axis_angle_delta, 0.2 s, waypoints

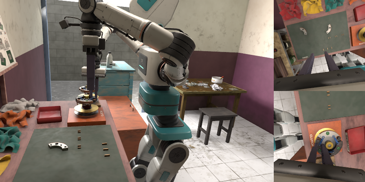R 401 -72 986, 0 0 -100, 98 -19 0, 17. L 406 371 1177, 0 0 -100, 0 -100 0, 44. Base. Camera 390 1071 1368, -20 -94 -29, -98 19 7

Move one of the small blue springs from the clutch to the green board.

right position: 0.0 0.0 -0.2; rotation: 0.61 0.76 0.22 0.2; gripper: 0.0
left position: 0.0 0.0 0.0
base: 0.0 0.0 0.0
